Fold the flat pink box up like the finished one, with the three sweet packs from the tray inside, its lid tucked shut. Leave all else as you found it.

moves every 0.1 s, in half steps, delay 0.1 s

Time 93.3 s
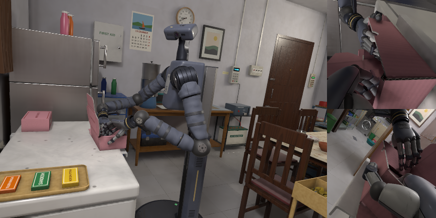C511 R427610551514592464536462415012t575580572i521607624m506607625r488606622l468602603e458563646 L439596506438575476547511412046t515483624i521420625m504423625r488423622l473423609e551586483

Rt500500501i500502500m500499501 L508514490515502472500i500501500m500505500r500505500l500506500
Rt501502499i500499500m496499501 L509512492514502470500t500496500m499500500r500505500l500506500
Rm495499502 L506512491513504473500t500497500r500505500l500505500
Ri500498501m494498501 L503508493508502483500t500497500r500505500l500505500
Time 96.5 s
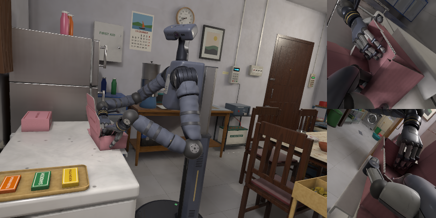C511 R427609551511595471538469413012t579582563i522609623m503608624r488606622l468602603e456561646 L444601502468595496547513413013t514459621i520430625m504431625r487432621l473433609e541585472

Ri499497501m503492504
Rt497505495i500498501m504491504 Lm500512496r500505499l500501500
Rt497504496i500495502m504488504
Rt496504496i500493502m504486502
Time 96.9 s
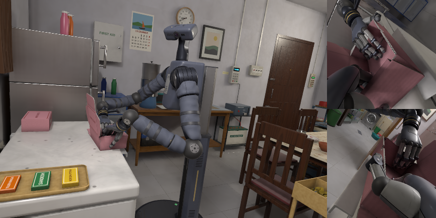C511 R426609551511595470537469413007t579586556i521606624m504609626r488606622l468602603e456561646 L444601502468595496547512413013t515459622i520431625m504431625r488432621l473432609e541585472

hold
Rt496503499i500502499m500498499
Rt496503498i500502499m499498498
Rt496503498i500498501m499497498
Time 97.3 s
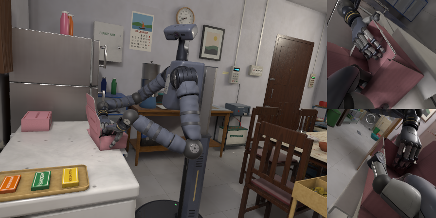C511 R426609551511595470537468413004t578588554i521605624m504609625r488606622l468602603e456561646 L444601502468595496547512413013t514459622i520431625m503431625r487432621l473433609e541585472

Ri500493503m499493500 L502508499504500500500
Rt498502500i501493503m500490502 L502506499511500503500t508475488l500499500
Rt498501502i502492503m501490504 L501504497515500505500
Rt498500503i503492502m502493504 L501502497517500508500
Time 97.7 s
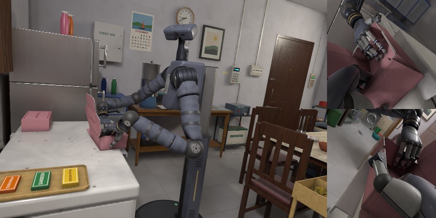C511 R427609551511595471538469413003t577588552i520605625m503607624r488606622l468602603e456561646 L444601502466594501547517413013t515459622i520431625m503431625r487432621l473432609e542585472

L502502499509500504500r500506498l500501500
Rt497502500i500504499m501499501 L499504503491500494500
Rt497503498i499502500m501499500 L498504504483500492500
Rt497503497i497500500m501499499 L498504501490498495500
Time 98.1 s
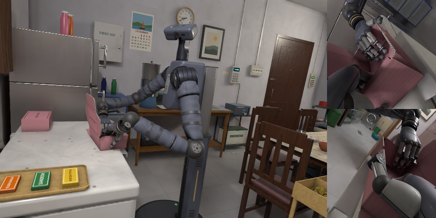C511 R426609551511595471537469413004t577588554i522605624m504608625r488606622l468602603e456561646 L444601502466594500546517413013t515459622i520431625m504432625r487433621l473433609e543584472

Rt497503497i497499500m502496500
Rt498502499i498498501m502494501 L500506500
Rt499501501i499497501m503491502
L500506500503500501500
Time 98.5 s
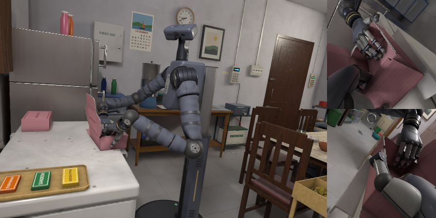C511 R427609551511595471537469413003t576589551i520606624m504609624r488606622l468602603e456561646 L444601502468595497547514413013t515460622i520431625m504432625r487433621l473433609e541584472

L500506500508500502500
L499506498513500506500
L501504497516500507500
L500502500509498504500
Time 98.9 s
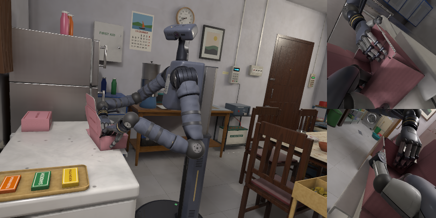C511 R427609551511595471537469413002t577589553i520605624m505607624r488606622l468602603e456561646 L444601502465593504546521413013t515460622i520431625m504432625r487433621l473433609e543584472

L497504502492498495500t507476489r501506498
L498504504483500492500
L497506502490500495500
L498506501
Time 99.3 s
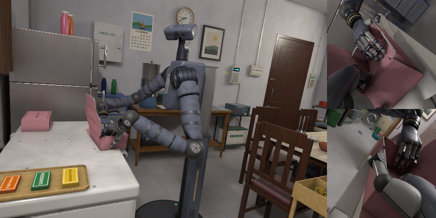C511 R427609551511595471537469413002t577589553i520605624m505608624r488606622l468602603e456561646 L444601502467594498546514412013t516460622i520432625m504433625r487434621l473433609e541584471

hold
hold
L495506508499498498500t504486495i500509498m500506498r500503499e494506513
L491508513498498497500t500499500i500501500m500501500r500501500e489508516
L493508511499500498500t500501500i500498500m500498500r500498500l500498500e492506510
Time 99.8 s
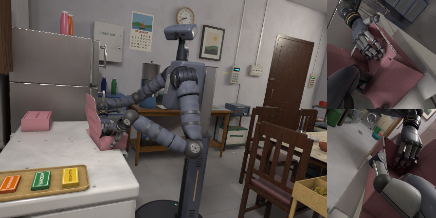C511 R427609551511595471537469413002t577589553i520605625m505607624r488606622l468602603e456561646 L444601502468595497547513413013t515461623i520432624m504433625r488434620l473433609e540585472

Lt500500499i500496500m500496500r500496500l500497500
Lt501499499i500496500m500495500r500495500l500495500
L497504502t501506499i500493500m500493500r500492501l500493500
Lt501511500i500491500m500494500r500495501l500494500
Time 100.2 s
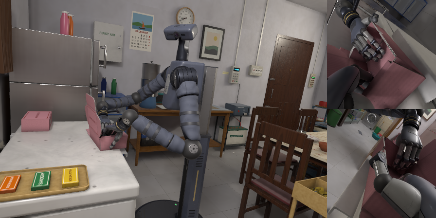C511 R427609551512595471537469413001t576590553i520604625m505607624r488606622l468602603e456561646 L443602504468595496547512412024t515468624i520428625m503429625r487431620l473430609e539585472

Lt501514500i501492500
Rt499500501i502502500m498499502 Lt500509501i501494501
Ri504503499m497498502 Lt500503501i500499501m501499501
Ri504504499m496497503 Li500504501
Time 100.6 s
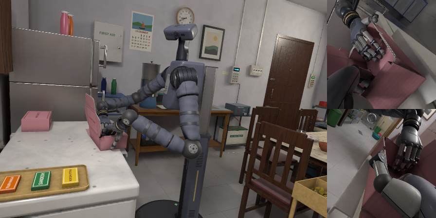C511 R427609551512595472537469412002t576589553i520605624m505607624r488606622l468602603e456561646 L443602504468595497547513412045t515481624i521418625m503423625r487426621l473424609e539585473

Rm497494503 Lt500499500i500507500
Ri500499500m498490502 L499502498i500507500
Ri498498501m501486502 L500504496i500506500m500502500
Ri497499501m502486502 Li500506499m500504499
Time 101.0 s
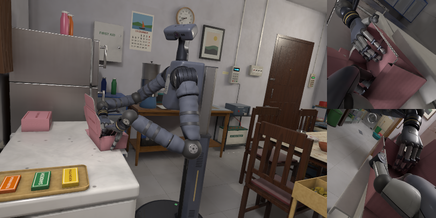C511 R427609551512595472538470412004t575590554i524607624m502610626r488606622l468602603e456561646 L443602504468595497547513412043t515480624i521422626m504422626r487426621l473424609e539585473

Ri496500500m503486502
Rt500501499i496499500m504486501 Li500505499m500502500
Ri497499500m505486501
R500500500500500500500i499499500m505485501
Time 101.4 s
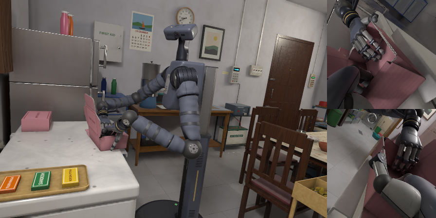C511 R427609550511595472537469412003t576589553i519606624m504609625r488606622l468602603e456561646 L443602504468595497547513413040t515480624i521425625m504426625r487426621l473424609e540585473

R500500500i502500500m503484501
Rt499500501m500487501 Li500504500
Rm497493501
Ri501500500m497506500
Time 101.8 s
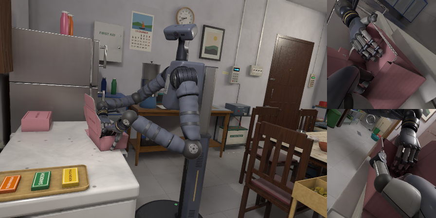C511 R427608550512595470537468413000t575590553i520605624m507601625r488606622l468602603e456561646 L443602504468595497547513413039t515480624i521426625m504426625r487426621l473424609e540585473

Rm494510499 Li499503499
Rm494512498
Rm494510498
R501502502503500501500i500495502m500501500 Li501500500
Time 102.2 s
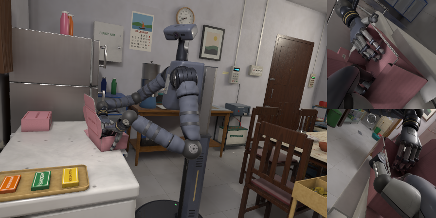C511 R426609550512595471537469413004t575590554i521606624m501610625r488606622l468602603e456561646 L443602503468595497547513413038t515481624i521428625m504426625r487426621l473424609e540585473

R503504505504500500500i499493502m504494501 Li500499500
R503506505504500500500m505492502
R503508505506500501500i500493502m503495501
Rm503494501
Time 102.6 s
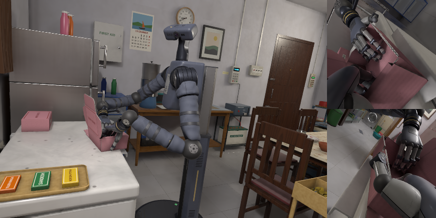C511 R427609551512596473537470412003t575590554i520605624m503610625r488606622l468602603e456561646 L443602503468595497547513413039t515481624i521427625m504426625r487426621l473424609e540585473

Ri501493502m503491501 Li500500501
Rm504487502 Li501500501
Ri502493503m503485502 L499500503
Ri502493502m502485502
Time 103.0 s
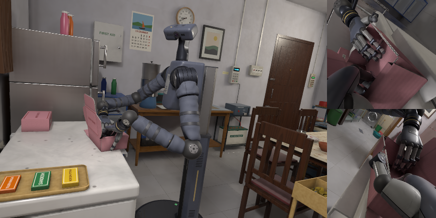C511 R427609551511596473537471412001t575590554i521604625m505608625r488606622l468602603e456561646 L443602503468595497547513413040t515481624i521425626m504426625r487426621l473424609e540585473

R500512504504498500500m499486502
Ri500499500m497488502 L499500498
Ri499507498m495492502
Ri498509497m493496502 Li500502499
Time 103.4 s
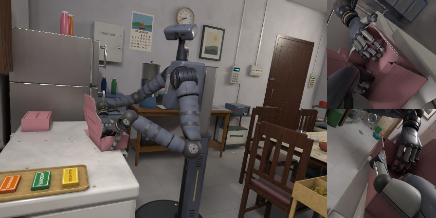C511 R427608550512595472538470412000t575590554i522599626m506603626r488606622l468602603e455561646 L443602504468595497547513413040t515481624i521425626m504426625r487426621l473424609e540585473

R499516506i498507498m492499502
Ri499505498m492500501 L499502498t500495500m500505500r500505500l500505500
Ri501501500m497499500 L504502491i499500500
Ri501499501m502496500 L506502487t500501500m500505500r500505500l500505500
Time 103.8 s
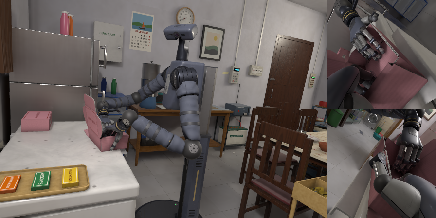C511 R427609551512595472538470413003t575590554i520607623m499608626r487606622l468602603e456561646 L443602504468595497547512412039t515480624i521425625m504427626r487427621l473425609e540585473

Rm507495500 L504502491t500493499i500505500m500503499
Rm509492500 Lt502478494i500513497m500507497
Ri500498501m509489501 Lt503465487i500520495m500511496r500501500
Ri500493503m508486502 Lt503468487i499519495
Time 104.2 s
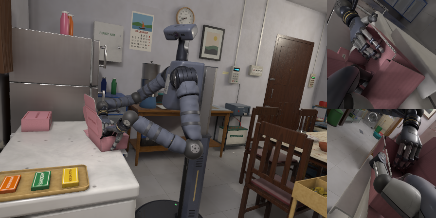C511 R427609551512596473537471412004t575590554i521607624m503610624r488606622l468602603e456561646 L444603502468595497547513412029t516472623i521428625m504430625r487432621l473430609e541585472

Rm504486503 Lt503469487i499520495m500512497r500503500l499504500
Ri500492502m500488503 Li499521494m500513496r500504500
Ri499493502m496490503 Lt504470487i499522494m500514496r500504500l500505500
Ri499493502m492490503 Lt504468486i499522493m500514495r500504500l500504500
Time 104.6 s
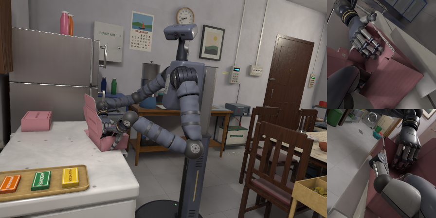C511 R427608551512595473537470412000t575590554i521603625m509606625r488607622l468602603e455561646 L444603502469595497547513412021t515468623i521430625m504433625r487434622l472433609e541585472

Ri499493502m492492503 Lr500505498
Ri500496501m492493503
Ri501500500m492494502
Ri502504499m495494500
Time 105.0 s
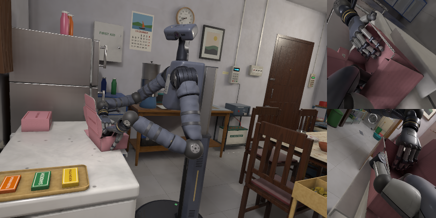C511 R427608551512595472538470413000t575590554i520600626m503605627r488607622l468602603e456561646 L444603502468595497547512412021t515468623i521432625m503434625r487436621l472437609e541585472

Ri503506498m498495499
Ri503506498m502498499
Ri502505498m506496499
Ri500506498m509494500
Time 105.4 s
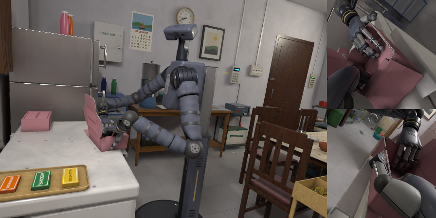C511 R427609551512595472538470412002t575590554i522605624m500608625r487607622l468602603e456561646 L444603502469595497547512412021t515469623i521432625m503434625r487436621l472437609e541585472

Ri498505498m508491501
Ri496503499m508488503
Ri498497501m504490504
Ri500495502m501492504
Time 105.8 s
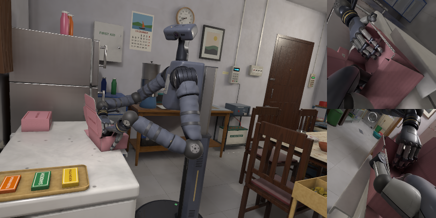C511 R426609551511596473537471412005t575590554i521611622m507608624r488607622l468602603e456561646 L444603502469595497547512412021t515469623i521432625m503434625r487436621l472437609e541585472

Rm496492504
Rm492491504
Rm492490503
Rm492489501
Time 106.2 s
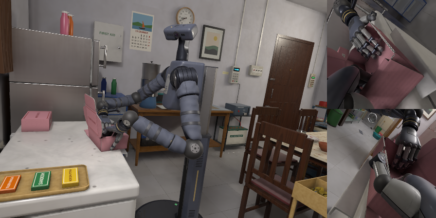C511 R427608551512595472538470412002t575590554i521606624m506607626r488607622l468602603e456561646 L444603502469595496547512412021t515469623i521432625m503434625r487436621l472437609e541585472

Rm493491500 L498496501
Rm496493499
Rm500494499
Rm504493500 Lt504467484r501502500
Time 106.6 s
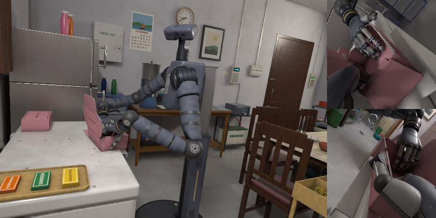C511 R427608551512595472538470413002t575590554i521606624m499607625r487607622l468602603e456561646 L444603502469595496547512412020t515469623i521432625m503434625r487437621l472437609e541585472

Rm508492501
Ri500498501m508490503
Ri499496502m508490504 L500496500506500501500
Ri499494502m507492504 L500494500513500506500t504468485r500504499
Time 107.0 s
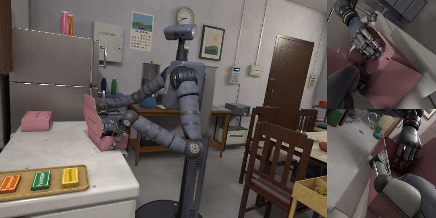C511 R427609551512595473537470412002t575590554i521606624m505607624r488607622l468602603e456561646 L444603502469595497547512412020t515468623i521432625m503434625r488436621l472437609e541585472

Ri499495502m503492504 L500494500515500509500
Ri499495502m499491503 L501494497515500509500
Ri499497501m494491502 L500496500504500502500
Ri500499500m492490500 L498498504486500492500
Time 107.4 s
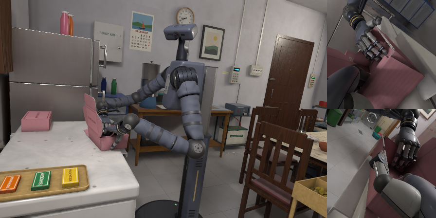C511 R427608551512595472537470412000t575590554i521602625m509607626r488607622l468602603e456561646 L444602502464593506546523414019t515468623i521433625m503434625r487436622l472437609e544584472

Ri501505499m492492500 L498498504485500491500
Ri503510497m492494499
Ri505511496m493494499
Ri505511495m496493500
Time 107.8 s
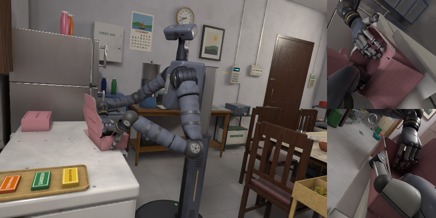C511 R427608551512595472538470413001t575590554i521605624m502607625r488607622l468602603e456561646 L444602502468595499546514413019t515468623i521433625m503435625r487437621l472437609e541584471

Ri500501500m501493502
Ri497495502m506492504 L498500501501500502500
Rm509493505 L499500498508500505500
Ri498495502m509493504 L499498498513498506500
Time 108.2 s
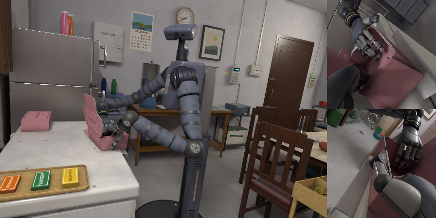C511 R427609551512595472538470412004t575590554i523611622m501607624r487607622l468602603e456561646 L444602502468595499546515413019t516468623i521433625m503435625r487437621l472437609e542584471

Rm508492504 L499494498514498508500
Rm506491503 L500494500502500503500
Rm502489501 L498498504487500494500
Rm498492500 L497500502485500491500
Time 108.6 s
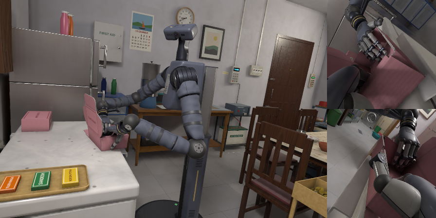C511 R426608551511595472537470412003t575590554i521606624m508608627r488607622l468602603e456561646 L444602502465593505546522414019t515468623i521434625m503435625r487437622l472437609e544584471

Rm494494500
R504512502m491493500 L498498501t503467485i500518494m501510496r500504499
Rm492492500
Ri501499500m492490500 L500498500498500501500t503468485
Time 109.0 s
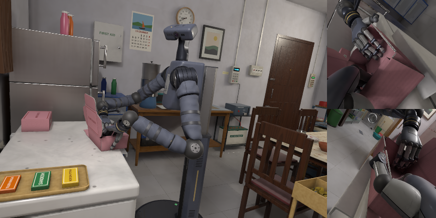C511 R427609551512595472538470412003t575590554i521606624m505609625r488607622l468602603e456561646 L444602502468595499546514413019t516468623i521434625m503436625r487438621l472437609e541584470

Ri501497501m495488501 L500500500492498510500t501475490i499514496m501508498r500503499
Ri502494502m499487503 L501500502485496521500t500480493i499511497m501506498r500502499e537502524
Ri501493503m503489504 L504502502482494528500t500483494i499509497
Ri501493502m507492504 L504502502481494531500t499485495i500508498m501505498r500501500
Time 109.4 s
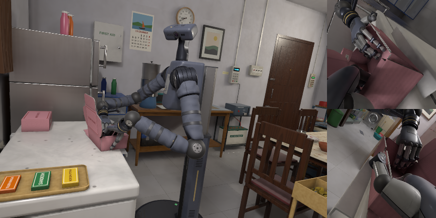C511 R427609551512595473538470413001t575590554i521605624m499606624r487606622l468602603e456561646 L444602502461592493546513412019t516469623i521434625m504435625r487438621l472437609e545584473

Ri499494502m508491504 L504502502481496531500t499487496i500507498m500504498
Ri498499500m508492503 L503500501483496530500t499488497i500506499
Ri497506498m508493501 L503504501489498521500m500504499
Ri496511496m506493499 L500508500t499489497
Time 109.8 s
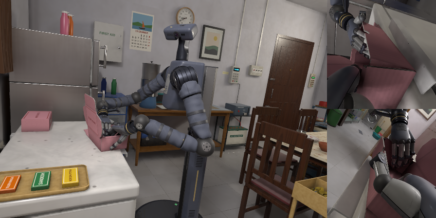C511 R427608551512595472537470412000t575590554i522600626m505606627r488606622l468602603e456561646 L444602502442579480547512412020t516469624i521433625m504435625r487438621l472437609e557583479

Ri496509497m503496499 L500510500m500503499
Ri499506498m499497499 L499512498t499490497i500506499
Ri501499500m495495499
Ri502497501m493493500 L499512498499500498500
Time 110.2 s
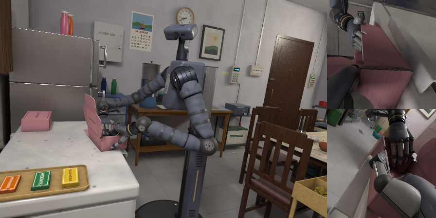C511 R427609551512596473537470412004t575590554i519609623m507608624r488606622l468602603e456561646 L444602502438576479546513412020t515469624i521433625m504435625r487438622l472437609e559582480

Rm492490502
Ri503499501m493490504
Ri504501500m496493504 Lt499491498i499505499
Ri504502499m500493504 L499514498t499492498
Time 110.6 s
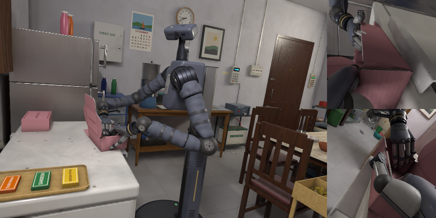C511 R427609551512596473538470412001t575590554i521605624m501606624r488606622l468602603e456561646 L444602502439576478547513412020t515469624i521433625m504435625r487438622l472437609e559582480

Ri501501500m504493504 L499520498t499493498
Ri498500500m507492503 L499524498i500504499
Rm509491502 L499526498t500493498m501502499
Ri498500500m508492500 L499528498t502492498m500503499r501501500
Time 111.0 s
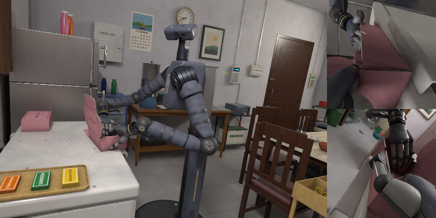C511 R427608551511595472538470412002t575590554i523606624m502607627r487606622l468602603e456560646 L444602502439576479547513413021t514470624i520433625m504435625r487438621l472437609e559582480

Rm508495499 L499530498
Rm505497499 L500532496t502493498
Rm501496499 L500532496m500502499
Rm496494500
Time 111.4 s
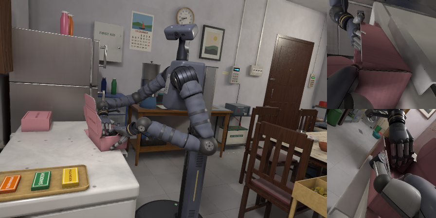C511 R427609551511596473537470412002t575590554i521606624m509608625r488606622l468602603e456561646 L444603503439577479547514413021t513470624i520433625m504435625r488438622l472437609e558582480

Rm492492500 L500532496
Rm492489502
Ri501498501m492488503
Rm494491504 Lt503492498r500502499
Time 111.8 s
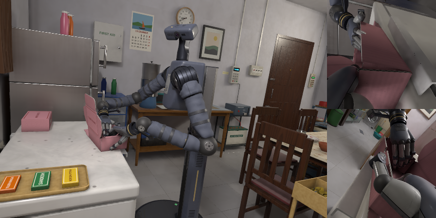C511 R428609551512596473538471412002t575590554i521606624m503607623r488606622l468602603e456561646 L444603503440577479547513413021t513470623i520433625m504435625r488438622l472437609e558582480

Ri501498501m497493504 Lt504481494i500510497m500506498r500503499
Ri500499500m501493504 Lt505469487i500517495m500509497r500504498
Ri500501500m504493503 Lt506465485i500518494m501510497r500505498
Ri499502499m507492502 Lt506465485i500518494m501510497l500501500
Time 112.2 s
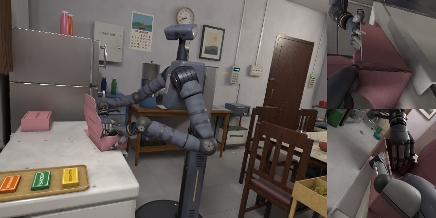C511 R427608551512595472538470413001t575590554i522604625m500607626r487606622l468602603e456561646 L444603502440577479547513413019t513469623i520435624m504437624r487439621l472437609e558582480

Ri499506498m508492500 L499532498495502503500r501503499
Ri499507497m508495499 L499534498494502502500t506466484
Ri500505498m507497498 L499536498494502502500e509500511
Ri500501500m503496499 L498538497491502501500
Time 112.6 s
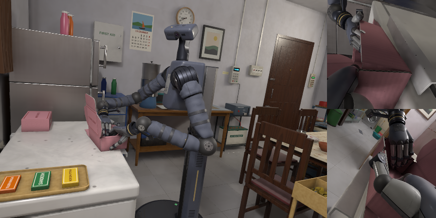C511 R427608551511595472537470412002t575590554i521606624m507606626r488606622l468602603e456561646 L444603502441577478548512413016t513467623i520436624m504437625r488439621l472437609e558583480

Ri500499500m498495500 L498538497
Rm493494502
Rm492493503
Ri500494502m492492504
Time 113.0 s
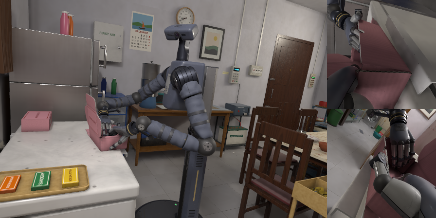C511 R428609551512596473538471412002t575590554i521606624m507607624r488606622l468602603e456561646 L444603502441577477548510413016t513467623i520436624m504437625r488439621l472438609e557583481

Ri500493503m492493504
Ri500495502m493492504
Ri500496502m496491503
Ri500499500m501490501 L498532497
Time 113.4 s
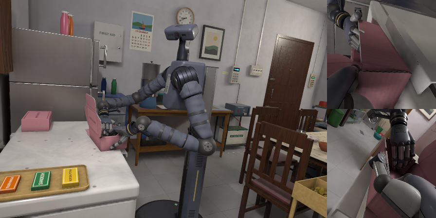C511 R428608551512595473538470413000t575590554i521603625m500607627r487606622l468602603e456561646 L444603502441577477548510413016t512467623i520436624m504437625r488439621l472438609e557583481

Ri501502499m504494500 L498524497
R494486502508500502500i501508497m508497499 L498516497
R494448506514500503500i500511496m509498498 L499508498
R494414506515500505500i499510497m505501498 L499506498
